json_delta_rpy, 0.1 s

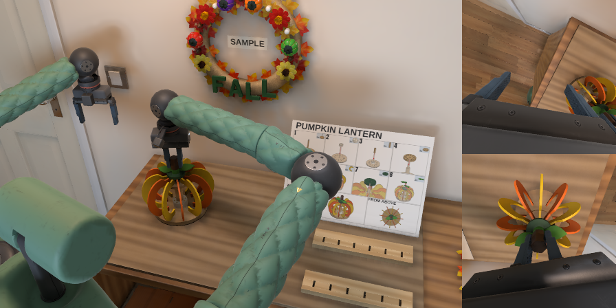R 653 261 194, 1 0 -100, -54 84 0, 25. L 639 574 265, 0 0 -100, 42 -91 0, 110. Camera -173 -580 1022, 66 49 -57, 57 -82 -5

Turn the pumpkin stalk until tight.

{"right": {"position": {"x": 0.1, "y": 0.1, "z": -1.2}, "rotation": {"roll": 0.0, "pitch": -0.5, "yaw": -11.7}, "grip": 0.00}, "left": {"position": {"x": -0.1, "y": 0.1, "z": 0.0}}}
